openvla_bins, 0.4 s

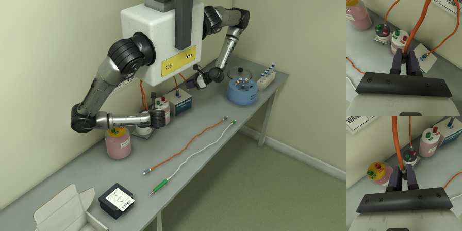R -126 -11 1585, -31 -15 94, 94 -21 28, 15. L 89 -179 1795, -86 26 43, 19 -62 76, 15. Base. Camera 2086, 1 -78 -63

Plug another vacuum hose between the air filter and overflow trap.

111 104 197 147 108 120 1 68 136 147 133 142 166 0 128 128 128
